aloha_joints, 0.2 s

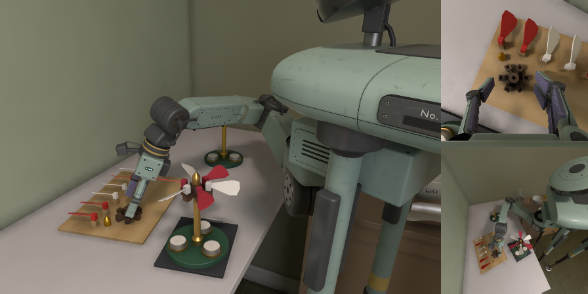R joints 38 98 -71 132 -87 80 40, 574 250 911, 23 35 -91, 84 -55 0, 77. Torso joints 590. Base. Camera -108 551 1362, 70 -60 -39, -65 -76 1
[0.664, 1.705, -1.236, 2.303, -1.518, 1.388, 0.698, 0.64, 0.590, 0.000, 0.000, 0.000]

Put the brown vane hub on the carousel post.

[0.651, 1.694, -1.277, 2.304, -1.558, 1.368, 0.707, 0.64, 0.590, 0.000, 0.000, 0.000]
